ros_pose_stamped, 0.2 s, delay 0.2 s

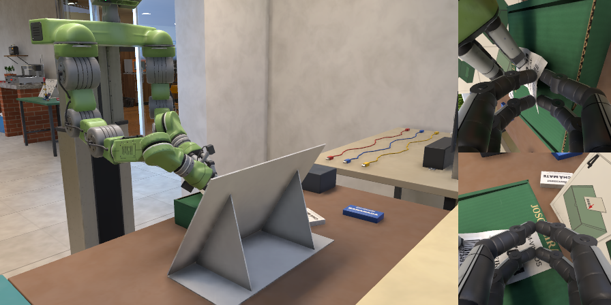R 640 -146 103, 41 68 -61, 86 -50 2, 0, tips 18 -5 146, 18 8 146, -18 8 144, -18 -5 144. L 553 -121 112, 75 -16 -64, -63 14 -77, 2, tips 18 12 145, 18 -5 142, -18 -6 143, -18 10 144. Base. Camera 1240 -1049 484, -53 81 -23, 84 55 -1
right_pose: {position: {x: 0.6399, y: -0.1455, z: 0.1031}, orientation: {x: -0.775, y: -0.450, z: -0.389, w: 0.213}}
right_gripper: {position: 0.0000}
right_thumb: {thumb_x: 0.0184, thumb_y: -0.0049, thumb_z: 0.1458}
right_index: {index_x: 0.0184, index_y: 0.0081, index_z: 0.1463}
right_middle: {middle_x: -0.0184, middle_y: 0.0076, middle_z: 0.1444}
right_ring: {ring_x: -0.0184, ring_y: -0.0055, ring_z: 0.1444}
left_pose: {position: {x: 0.5529, y: -0.1213, z: 0.1124}, orientation: {x: -0.569, y: 0.705, z: -0.330, w: 0.265}}
left_gripper: {position: 0.0016}
left_thumb: {thumb_x: 0.0182, thumb_y: 0.0125, thumb_z: 0.1447}
left_index: {index_x: 0.0184, index_y: -0.0051, index_z: 0.1424}
left_middle: {middle_x: -0.0184, middle_y: -0.0057, middle_z: 0.1429}
left_ring: {ring_x: -0.0184, ring_y: 0.0101, ring_z: 0.1444}
base: {forward: 0.0000, left: 0.0000, turn_left: 0.000}

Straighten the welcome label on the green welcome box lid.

right_pose: {position: {x: 0.6377, y: -0.1448, z: 0.0870}, orientation: {x: -0.779, y: -0.448, z: -0.380, w: 0.218}}
right_thumb: {thumb_x: 0.0184, thumb_y: -0.0023, thumb_z: 0.1446}
right_index: {index_x: 0.0184, index_y: 0.0034, index_z: 0.1445}
right_middle: {middle_x: -0.0184, middle_y: 0.0063, middle_z: 0.1447}
right_ring: {ring_x: -0.0184, ring_y: -0.0024, ring_z: 0.1444}
left_pose: {position: {x: 0.5456, y: -0.1206, z: 0.1161}, orientation: {x: -0.569, y: 0.706, z: -0.329, w: 0.265}}
left_gripper: {position: 0.0057}
left_thumb: {thumb_x: 0.0182, thumb_y: 0.0126, thumb_z: 0.1450}
left_index: {index_x: 0.0184, index_y: -0.0081, index_z: 0.1453}
left_middle: {middle_x: -0.0184, middle_y: -0.0089, middle_z: 0.1451}
left_ring: {ring_x: -0.0184, ring_y: 0.0111, ring_z: 0.1448}
base: {forward: 0.0000, left: -0.0001, turn_left: 0.000}
